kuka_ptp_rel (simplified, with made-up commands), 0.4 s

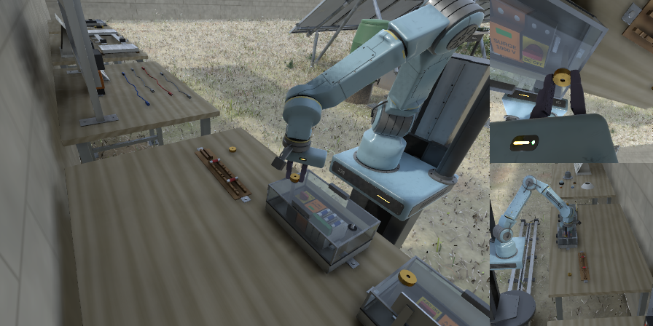R joints -38 36 -48 110 19 59 99, 528 26 108, -1 0 -100, 60 -80 0, 25. Torso joints 508. Base. Camera 954 437 524, -46 -69 -56, -85 53 5

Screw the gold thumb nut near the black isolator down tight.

PTP_REL {A1 -2.43, A2 1.53, A3 -4.17, A4 0.54, A5 2.69, A6 1.63, A7 10.27}
GRIP(15.4)
